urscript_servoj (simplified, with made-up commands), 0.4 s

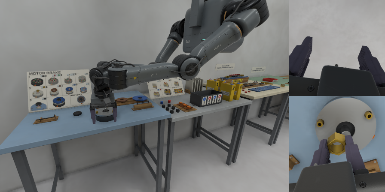R joints 32 -6 -5 67 -13 -101 -57, 599 -143 950, -1 0 -100, 98 -22 -1, 30. L joints 45 -8 0 44 -36 -88 -53, 641 87 945, 0 -12 -99, -100 9 -1, 82. Torso joints 552. Base. Camera 674 676 1238, -35 -89 -31, -93 36 0
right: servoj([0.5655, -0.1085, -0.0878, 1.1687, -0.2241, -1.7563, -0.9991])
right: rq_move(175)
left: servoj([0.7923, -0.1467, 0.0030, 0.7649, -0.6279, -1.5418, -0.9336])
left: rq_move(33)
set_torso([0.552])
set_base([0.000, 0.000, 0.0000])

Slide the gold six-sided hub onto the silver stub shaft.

right: servoj([0.6101, -0.0919, -0.0874, 1.0709, -0.2175, -1.6899, -0.9988])
right: rq_move(201)
left: servoj([0.7939, -0.1468, 0.0038, 0.7621, -0.6273, -1.5417, -0.9345])
set_base([0.000, 0.000, 0.0001])
